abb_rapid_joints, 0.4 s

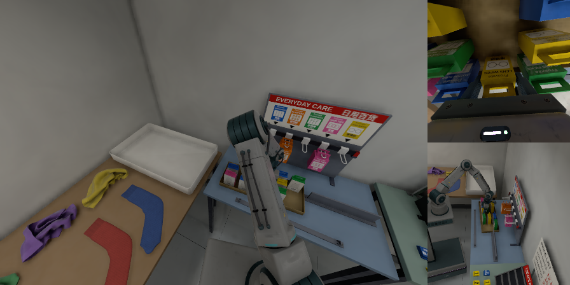R joints -30 53 -42 109 46 53 153, 490 -4 86, -24 5 -97, -23 -97 0, 73. Torso joints 559. Base. Camera 5 167 816, 72 14 -68, 20 -98 0
MoveAbsJ [-30.2,53.5,-42.4,109.1,46.1,53.2,153.4], vmax, fine, tool0;
g_MoveTo 72.8;
Set_torso [559.1];
Set_base [0.0,0.0,0.0];

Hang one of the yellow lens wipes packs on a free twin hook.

MoveAbsJ [-30.1,53.8,-42.1,109.2,46.4,52.8,153.2], vmax, fine, tool0;
g_MoveTo 61.8;
